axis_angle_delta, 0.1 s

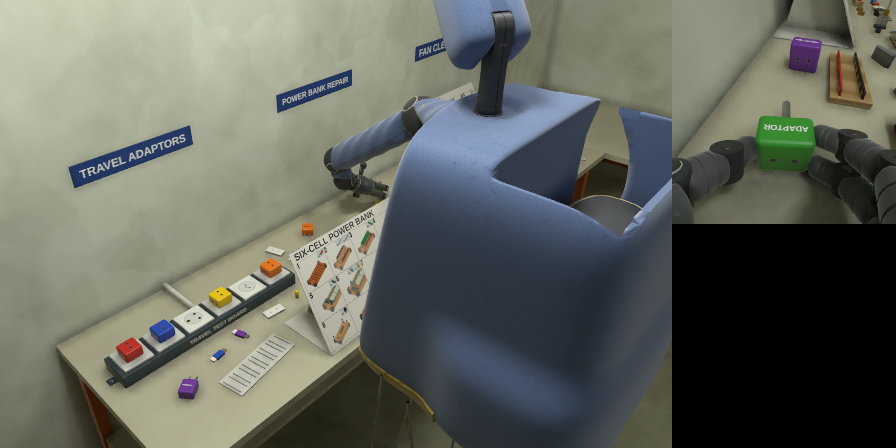R 924 -782 34, 17 -82 -54, -98 -20 0, 43, tips 0 -33 175, 15 33 178, -15 33 177. Base. Camera -350 746 1134, 59 -61 -54, -72 -69 -1

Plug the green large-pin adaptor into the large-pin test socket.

position: 0.0 0.0 1.7; rotation: -0.30 0.95 -0.08 0.2; gripper: 2.9; thumb: 0.0 3.7 -1.6; index: 0.0 -3.2 -1.1; middle: 0.0 -3.2 -1.1
base: 0.0 0.0 0.0
